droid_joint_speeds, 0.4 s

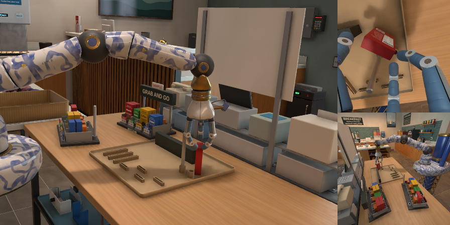R joints 15 61 -23 45 22 73 100, 650 -261 114, 5 -2 -100, -67 -74 -2, 56, tips 0 -78 146, 13 8 147, -13 8 147. Torso joints 536. Base. Camera -60 -1055 491, 57 78 -25, 81 -58 5

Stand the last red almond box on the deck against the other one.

[-0.01, 0.02, 0.01, 0.04, 0.01, -0.07, -0.01, 0.60, 0.000, 0.000, 0.000, 0.000, 0.000, 0.000, 0.000, 0.000, 0.000, 0.000, 0.000, 0.000, 0.000]
